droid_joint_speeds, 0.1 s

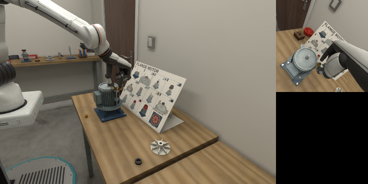R joints 25 11 106 28 55 -96, 611 -118 196, 1 1 -100, 86 50 1, 16, tips 21 41 176, 22 92 178, 9 63 104, -14 58 93, -31 57 83. Torso joints 504. Base. Camera 459 -889 512, 30 86 -41, 95 -32 3

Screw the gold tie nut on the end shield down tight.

[0.00, 0.00, 0.00, 0.00, 0.00, 0.00, 0.86, 0.000, 0.000, 0.000, 0.000, 0.000, 0.000, 0.002, -0.008, 0.012, 0.000, 0.000, 0.000, 0.000, 0.000, 0.000, 0.000, 0.000, 0.000, 0.00]
